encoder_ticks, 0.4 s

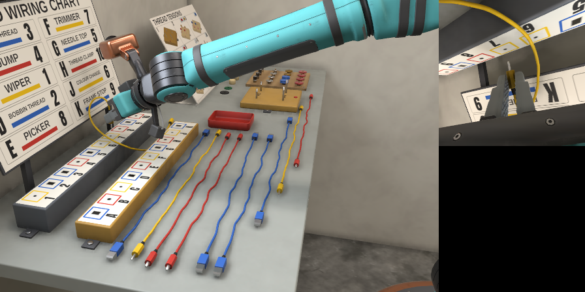R joints -7 7 104 -55 24 66, 880 19 105, 80 -24 -55, 29 96 0, 11. Base. Camera 359 842 455, 28 -87 -41, -95 -31 0
1974,2123,3237,1419,2320,2803,11,0,0,2048

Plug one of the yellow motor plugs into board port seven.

1987,2129,3257,1321,2267,2885,0,0,0,2048
